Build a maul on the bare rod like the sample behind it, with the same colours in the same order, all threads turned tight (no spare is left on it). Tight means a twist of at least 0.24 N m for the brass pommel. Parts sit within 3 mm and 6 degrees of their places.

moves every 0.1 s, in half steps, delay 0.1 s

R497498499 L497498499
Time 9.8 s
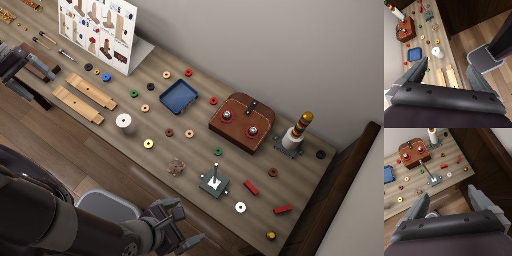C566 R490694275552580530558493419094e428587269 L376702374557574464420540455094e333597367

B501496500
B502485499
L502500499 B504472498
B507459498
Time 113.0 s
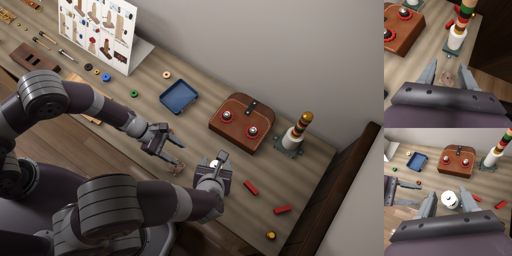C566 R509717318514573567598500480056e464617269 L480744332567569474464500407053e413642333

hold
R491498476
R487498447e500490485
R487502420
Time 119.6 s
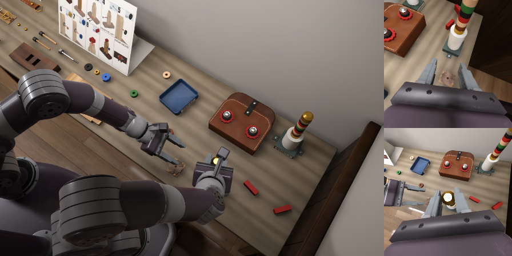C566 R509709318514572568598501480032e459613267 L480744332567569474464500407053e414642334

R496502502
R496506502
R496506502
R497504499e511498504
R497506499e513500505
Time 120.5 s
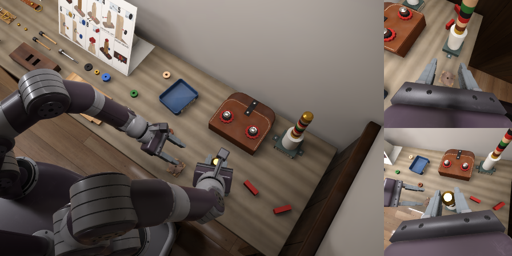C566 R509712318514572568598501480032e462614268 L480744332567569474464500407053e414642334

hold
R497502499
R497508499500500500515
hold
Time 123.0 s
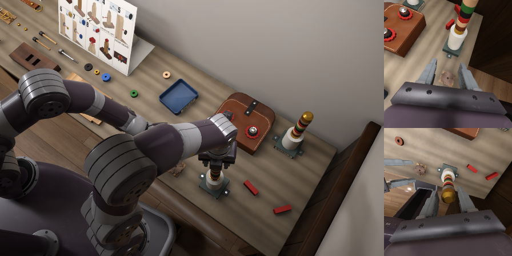C566 R508715315500600500600500496047e468613282 L480744332567569474464500407053e414642334

R498498501499402498500
R497498499499402498500
R495498498500400500500
R495498498500400500500
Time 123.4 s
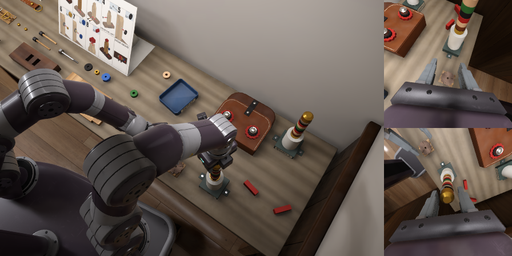C566 R509715315500600500576500565047e468613282 L480744332567569474464500407053e414642334

R497498499500400500500
R497498499499400498500
R497498499499400498500
R497496499500400500500
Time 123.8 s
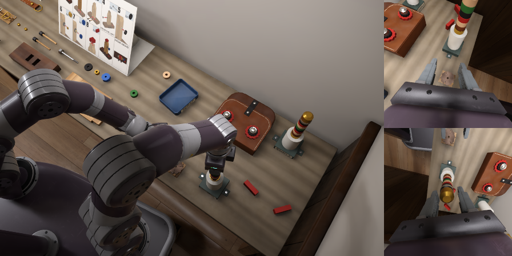C566 R508715315500600500510500599047e468613282 L480744332567569474464500407053e414642334

R497496499500400500500
R497498499499400498500
R497500499499402498500
R497498499499402498500
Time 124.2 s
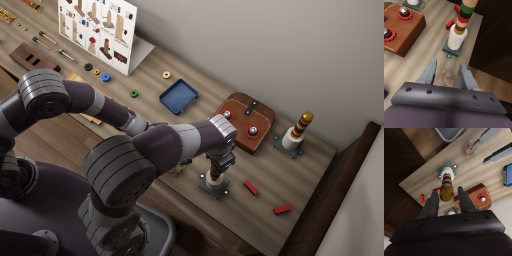C566 R508715315500600500439500579047e467613281 L480744332567569474464500407053e414642334

R497498499500406500500
R497498499500442500500
R497498499499480498500
hold
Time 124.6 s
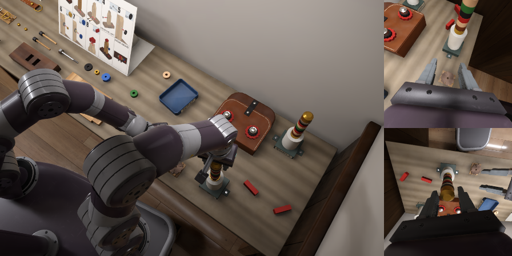C566 R509715315500600500404500529047e468613282 L480744332567569474464500407053e414642334

hold
R496496495
R497496493500500500460
R495498494500500500460
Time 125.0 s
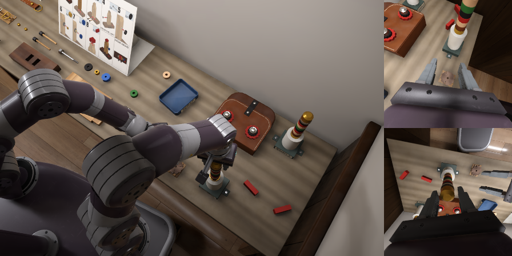C566 R508715315500600500404500528047e467613281 L480744332567569474464500407053e414642334

R497498497500500500460
R497498499500500500490
R497498499500508500490
R495498498500544500490
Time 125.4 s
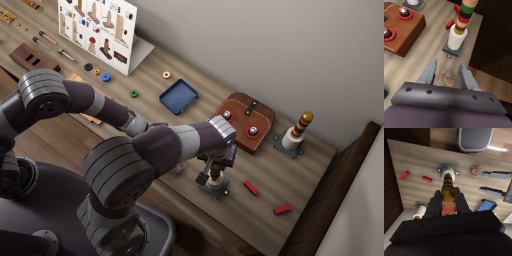C566 R508715315500600500404500528031e467612281 L480744332567569474464500407053e414642334

R495498498501582502500
R497498499501598502500
R497498499501602502500
R496498500501604502500
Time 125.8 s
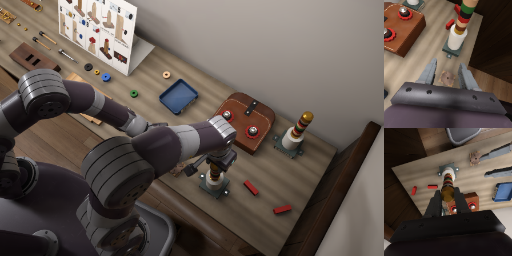C566 R508715314500600500430500571031e467613281 L480744332567569474464500407053e414642334

R496498500501604502500
R496498500503602501500
R497498499503602501500
R497498499503604501500
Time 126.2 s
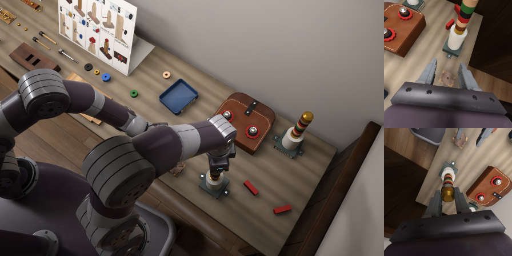C566 R508715314500600499500501600031e467613281 L480744332567569474464500407053e414642334

R496498500502604499500
R496498500502602499500
R497498499502602499500
R497498499502604499500
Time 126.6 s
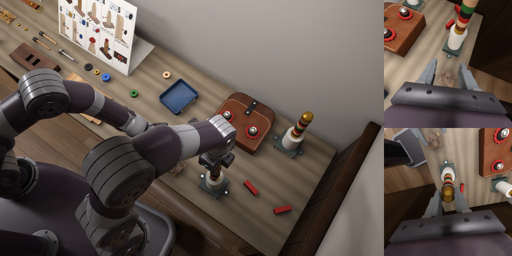C566 R508715314500600499570501572031e467613281 L480744332567569474464500407053e414642334

R497498499502604499500
R497498499502602499500
R497498499502602499500
R497498499502602499500
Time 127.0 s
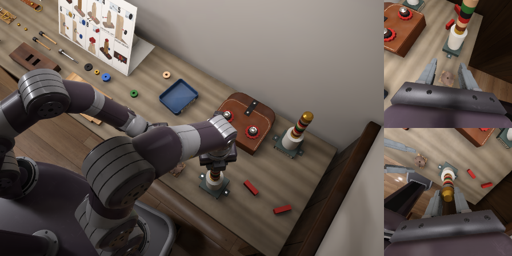C566 R508715314500600499600500502031e467613281 L480744332567569474464500407053e414642334

R498498501500596500500
R498498501500560500500
R496498500502522499500
hold
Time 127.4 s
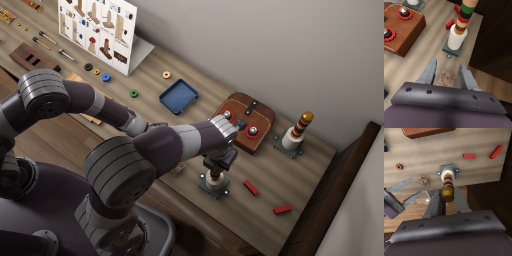C566 R508715315499600499583500444031e468613281 L480744332567569474464500407053e414642334

hold
R497498499
hold
R497498499500500500515
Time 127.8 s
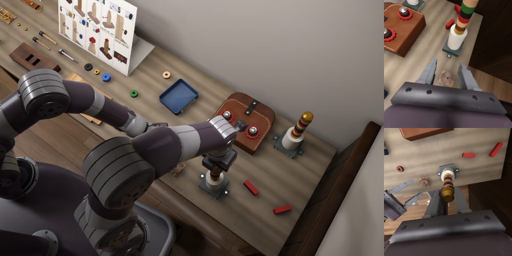C566 R508715314500600500580500440031e467613281 L480744332567569474464500407053e414642334

hold
hold
hold
R497498499500476500500
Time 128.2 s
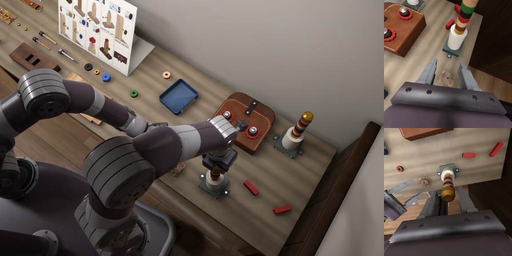C566 R508715314499600500580500440046e467613281 L480744332567569474464500407053e414642334

R497498499500432500500
R497498499499400498500
R496498500501390497500
R496498500500390500500
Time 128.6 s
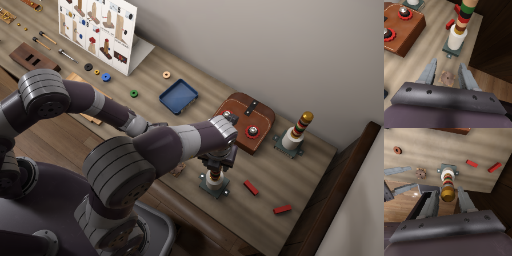C566 R508715314500600499598500480046e467613281 L480744332567569474464500407053e414642334

R497498499500392500500
R497498499500390500500
R497498499499390498500
R497498499499390498500
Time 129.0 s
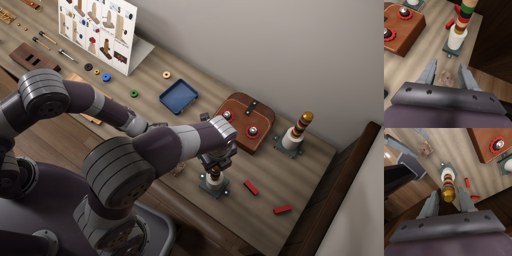C566 R508715315500600500581500559046e467613281 L480744332567569474464500407053e414642334

R497498497500390500500
R497498497500390500500
R497498499499392498500
R497498499499392498500
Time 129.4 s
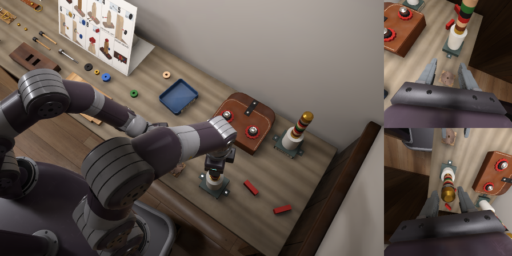C566 R508715314500600500511500599046e467613281 L480744332567569474464500407053e414642334

R496498500498390501500
R497496499498390501500
R497496499499390498500
R497498499501390497500
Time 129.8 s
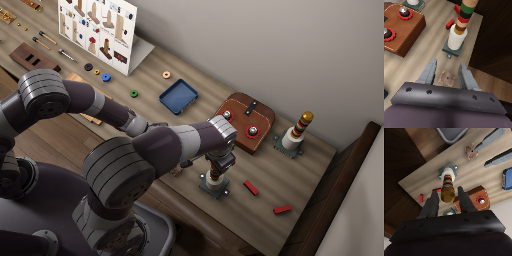C566 R508715315499600500434500576046e467613281 L480744332567569474464500407053e414642334

R497498499500390500500
R497498499500390500500
R497498499499390498500
R497498497499390498500
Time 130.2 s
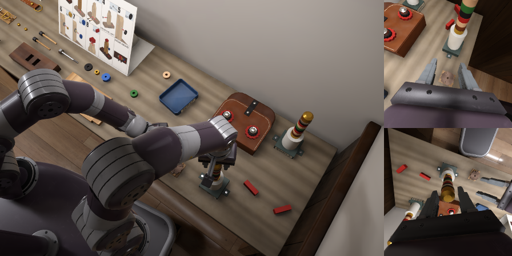C566 R508715315499600500400499502046e467613281 L480744332567569474464500407053e414642334

R495498498499392498500
R496498500499392498500
R497498499500390500500
R497498499500390500500
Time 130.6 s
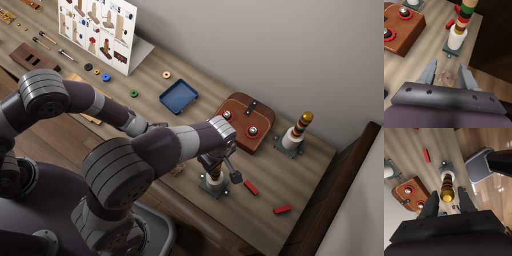C566 R508715315500600500430500428046e467613281 L480744332567569474464500407053e414642334

R497498499500390500500
R497496499499390498500
R497496499501390497500
R497498499502416499500
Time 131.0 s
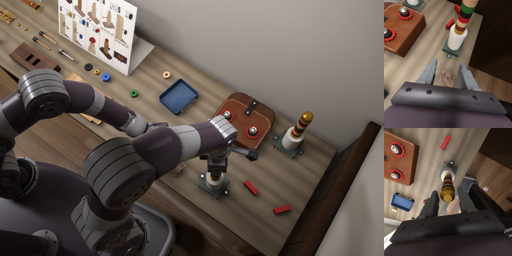C566 R508715315500600500506500400046e467613281 L480744332567569474464500407053e414642334

R497498497500460500500
hold
hold
R497498499500500500460
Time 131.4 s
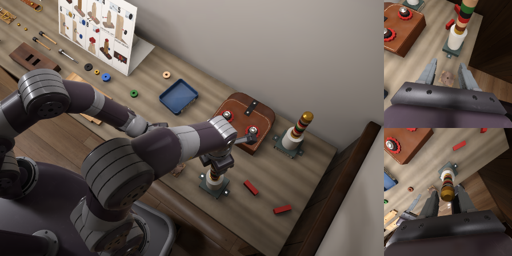C566 R508715314500600500543500410046e467613281 L480744332567569474464500407053e414642334

R497498499500500500460
R496498500500500500460
R496498500500500500490
R497498499500526500490
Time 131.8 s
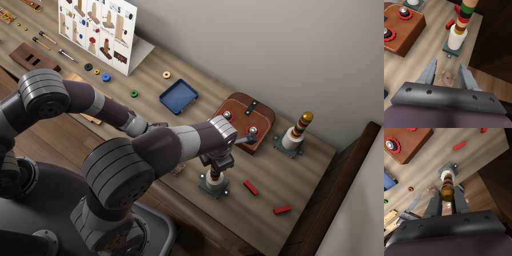C566 R508715315500600500544500410031e467613281 L480744332567569474464500407053e414642334

R497498499500570500490
R497498499502600499500
R497498499502608499500
R497498499500608500500
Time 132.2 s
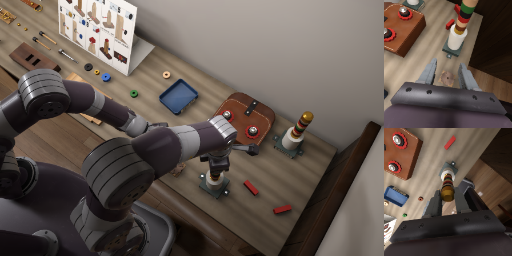C566 R508715315500600500500500400031e467613281 L480744332567569474464500407053e414642334

R497498499501610502500
R497498497502610499500
R495498498502610499500
R497498499500610500500
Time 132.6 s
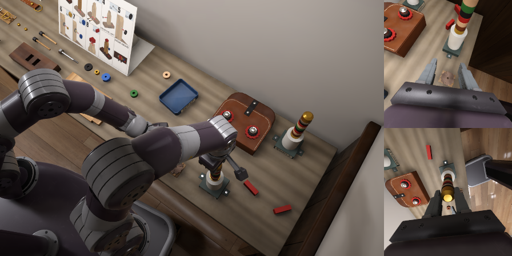C566 R508715314500600500427500432031e467613281 L480744332567569474464500407053e414642334

R498498501501610502500
R497498499501610502500
R497498499502610499500
R495498498502610499500
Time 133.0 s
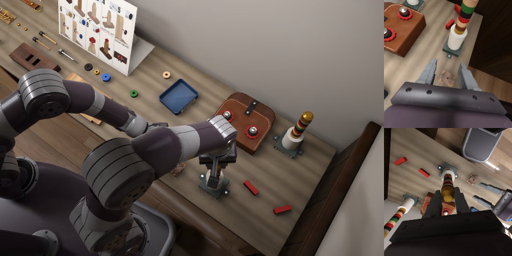C566 R508715315500600500400500508031e467614281 L480744332567569474464500407053e414642334

R497498499502610499500
R497498499501610502500
R497498499501610502500
R496498500502610499500
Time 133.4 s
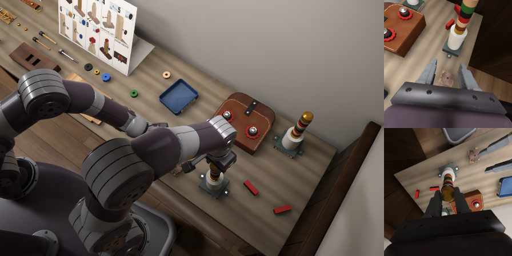C566 R508715314500600500439500579031e467614281 L480744332567569474464500407053e414642334

R496498500502610499500e503494503 Le499500498
R495498498502608499500
R497498499503610501500
R497498499503610501500
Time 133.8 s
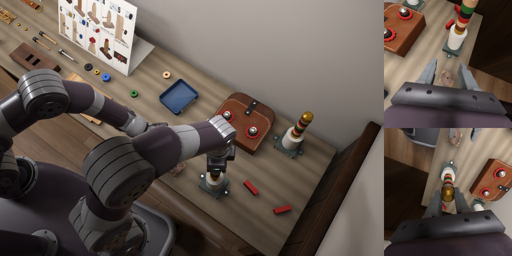C566 R508715314500600499516500599031e467613281 L480744332567569474464500407053e414642334

R496498500501610502500
R496498500502610499500
R496498500502610499500
R496498500502610499500
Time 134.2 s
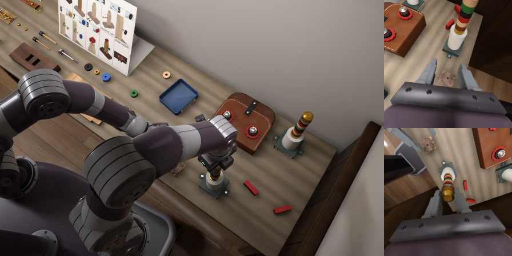C566 R508715314500600499584501555031e467613281 L480744332567569474464500407053e414642334

R497498499502610499500
R497498499502610499500
R497498499502610499500
R497498499502584499500
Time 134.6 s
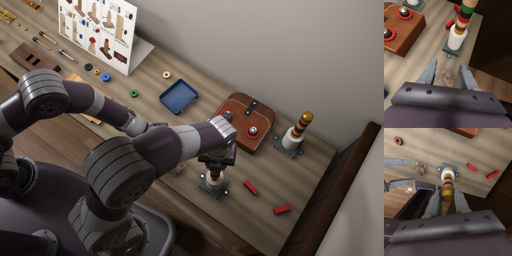C566 R508715314500600499597500475031e467613281 L480744332567569474464500407053e414642334

R497498499502540499500
R496498500500510500500
hold
hold
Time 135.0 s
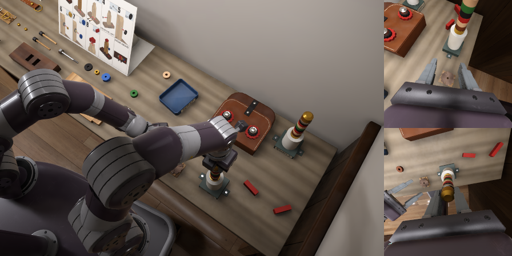C566 R508715314500600500580500440031e467613281 L480744332567569474464500407053e414642334

R497498499500500500515
hold
hold
hold
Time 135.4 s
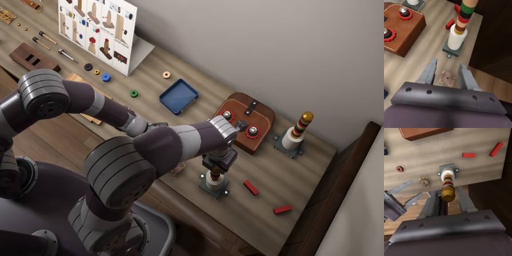C566 R508715315500600500580500440046e467613281 L480744332567569474464500407053e414642334

R497498499502482499500
R497498499502440499500
R497498497499406498500
R495498498499392498500
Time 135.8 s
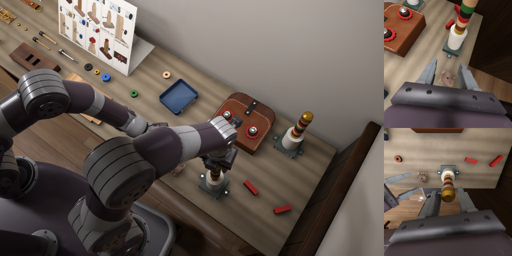C566 R508715315500600500594500466046e467613281 L480744332567569474464500407053e414642334

R496498500500390500500
R497498499500390500500
R497498499499392498500
R497498499499390498500
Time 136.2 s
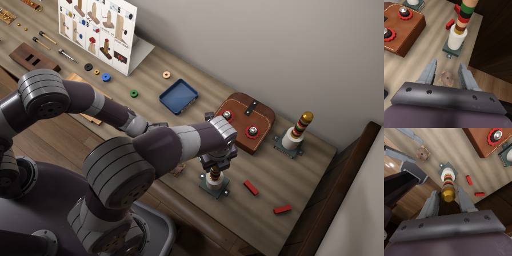C566 R508715315500600500589500546046e467613281 L480744332567569474464500407053e414642334

R497498497500390500500
R497498497500392500500
R497498499499390498500
R497496499499390498500
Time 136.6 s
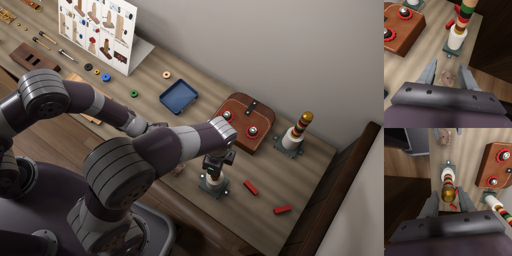C566 R508715314500600500526500597046e467613281 L480744332567569474464500407053e414642334

R497496499499392498500
R497498499499390498500
R496498500500390500500
R496498500500390500500
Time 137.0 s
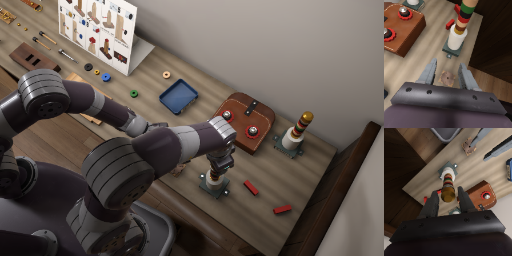C566 R508715315500600500446500584046e467613281 L480744332567569474464500407053e414642334

R497498499499390498500
R497498499499390498500
R497498499499390498500
R497498497499392498500
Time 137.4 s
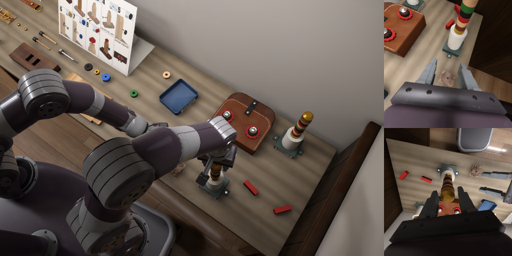C566 R508715315500600500401500517046e467613281 L480744332567569474464500407053e414642334

R497496497499392498500
R497496499499390498500
R497498499500390500500
R496498500500390500500
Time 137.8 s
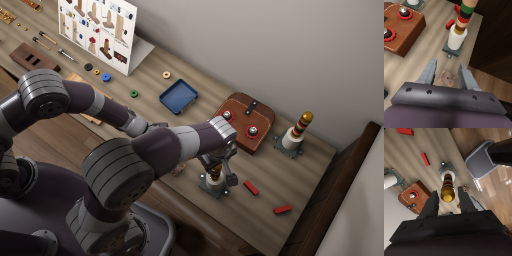C566 R508715315500600500421500439046e467613281 L480744332567569474464500407053e414642334

R497498499499390498500
R497498497499390498500
R497498497499390498500
R497498499499392498500
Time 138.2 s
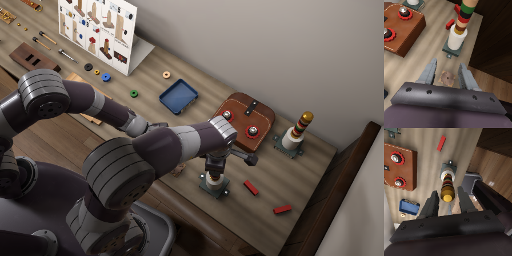C566 R508715314500600500491500400046e467613281 L480744332567569474464500407053e414642334

R497498499500408500500
R496498500500450500500
hold
hold
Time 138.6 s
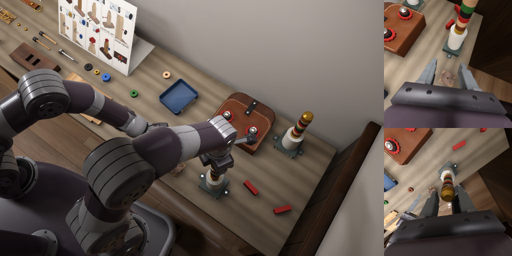C566 R508715315500600500543500410046e467614281 L480744332567569474464500407053e414642334

R497498499502500499460
R497498499500500500460
R497498499500500500490
R497498499500500500490
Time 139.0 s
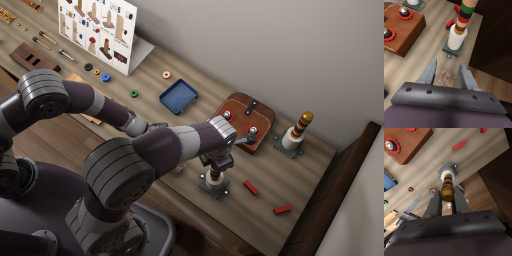C566 R508715315500600500543500410032e467614281 L480744332567569474464500407053e414642334

R497498499500518500490
R497498499500560500500
R497498499502594499500
R497498499502608499500
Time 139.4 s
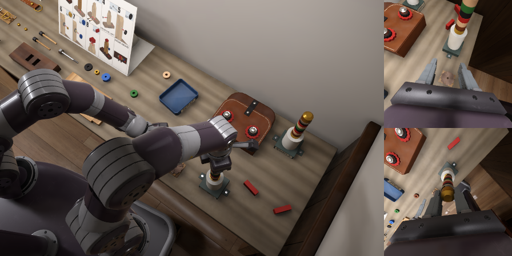C566 R508715315500600500514500401032e467614281 L480744332567569474464500407053e414642334

R497498499500610500500
R497498499501610502500
R497498499503610501500
R495498498502610499500
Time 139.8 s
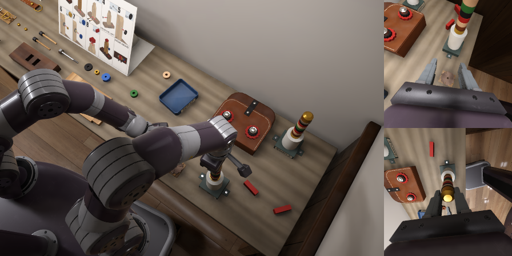C566 R508715315500600500437500422031e467614281 L480744332567569474464500407053e414642334

R496498500502610499500
R497498499501610502500
R497498499501610502500
R497498499502610499500
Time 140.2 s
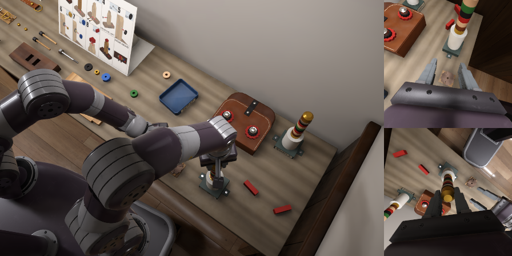C566 R508715314500600500400500494031e467614281 L480744332567569474464500407053e414642334

R496498500502608499500
R497498499502610499500
R497498499501610502500
R497498499501610502500
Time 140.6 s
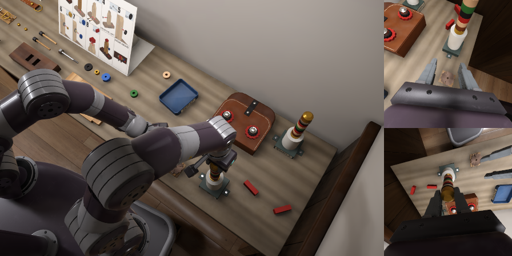C566 R508715314500600500428500569031e467614281 L480744332567569474464500407053e414642334

R496498500502610499500
R495498498502610499500
R495498498502610499500
R497498499501610502500
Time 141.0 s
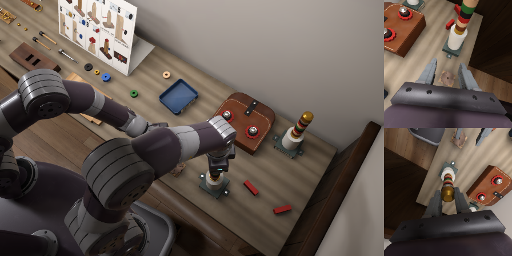C566 R508715314500600500503500600031e467614281 L480744332567569474464500407053e414642334

R497498499501610502500
R496498500502610499500
R496498500502610499500
R496498500502610499500
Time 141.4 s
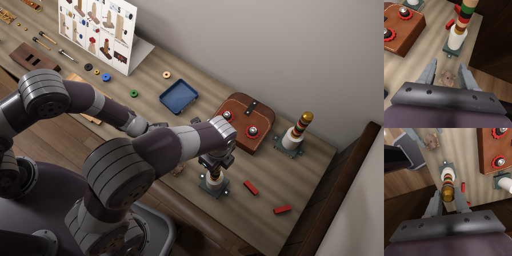C566 R508716314500600499575500566031e467614281 L480744332567569474464500407053e414642334

R497498499503610501500
R497498499503608501500
R497498499500610500500
R496498500500610500500
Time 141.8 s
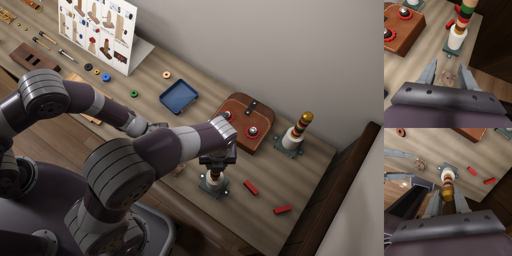C566 R508716314499600500599501489031e467614281 L480744332567569474464500407053e414642334

R496498500502592499500
R496498500502550499500
hold
R497498499500502500500
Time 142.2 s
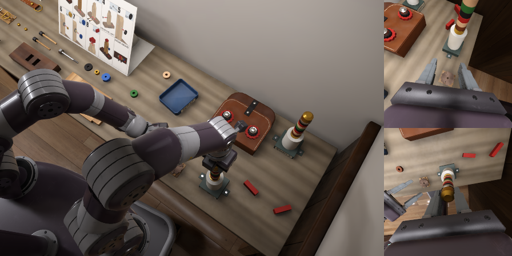C566 R508716314500600500580500440031e467614281 L480744332567569474464500407053e414642334

hold
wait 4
R495498498
hold
hold
